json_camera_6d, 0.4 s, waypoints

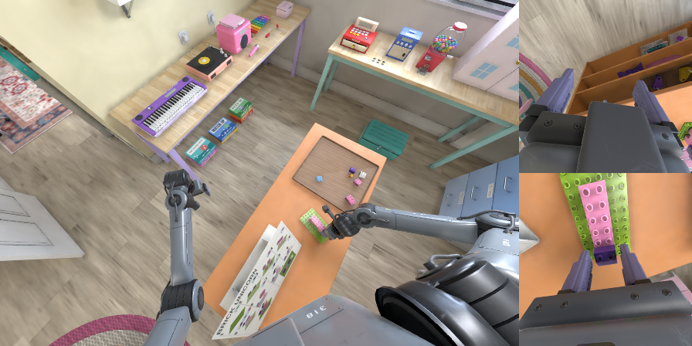R 327 277 835, 0 40 91, 78 -57 26, 44. L -286 109 795, 0 40 92, 92 -36 16, 94. Base. Camera 1731, 0 -40 -92
{"right": {"position": [0.327, 0.277, 0.835], "rotation": [-0.628, -0.713, 0.313, 0.778, -0.574, 0.255], "gripper": 0.044}, "left": {"position": [-0.286, 0.109, 0.795], "rotation": [-0.389, -0.843, 0.372, 0.921, -0.356, 0.157], "gripper": 0.094}, "base": [0.000, 0.000, 0.000]}

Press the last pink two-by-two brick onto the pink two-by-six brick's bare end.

{"right": {"position": [0.335, 0.262, 0.822], "rotation": [-0.601, -0.732, 0.322, 0.799, -0.549, 0.244], "gripper": 0.044}, "left": {"position": [-0.286, 0.110, 0.795], "rotation": [-0.389, -0.843, 0.372, 0.921, -0.356, 0.157], "gripper": 0.094}, "base": [0.000, 0.000, 0.000]}
